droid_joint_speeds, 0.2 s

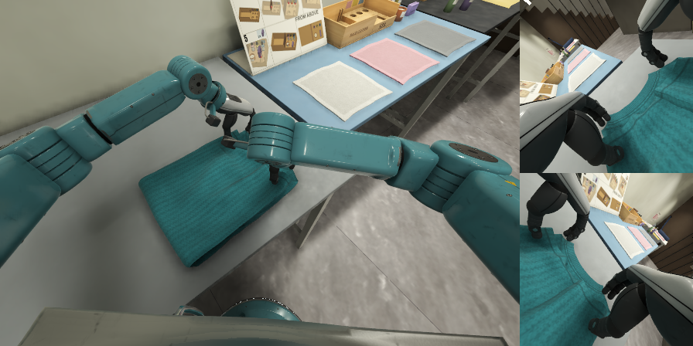R joints 74 12 -81 106 35 -114 111, 468 -34 50, -7 3 -100, 86 -50 -7, 49, tips 15 15 124, 21 79 125, 4 79 125. L joints 72 25 -65 78 66 -63 -6, 599 83 42, -4 4 -100, -63 77 6, 50, tips 15 -14 124, 21 -79 125, 4 -79 125. Torso joints 251. Base. Head 3 56. Camera 162 4 493, 56 3 -83, 5 -100 0

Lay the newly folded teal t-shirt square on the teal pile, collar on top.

[0.04, 0.02, -0.14, -0.04, 0.05, 0.12, 0.09, 0.49, 0.000, 0.000, 0.000, 0.000, 0.000, 0.000, 0.000, 0.000, 0.000, -0.03, -0.01, -0.01, -0.04, -0.01, 0.04, -0.03, 0.48, 0.000, 0.000, 0.000, 0.000, 0.000, 0.000, 0.000, 0.000, 0.000, 0.005, 0.000, 0.000, 0.00, 0.00, 0.00]
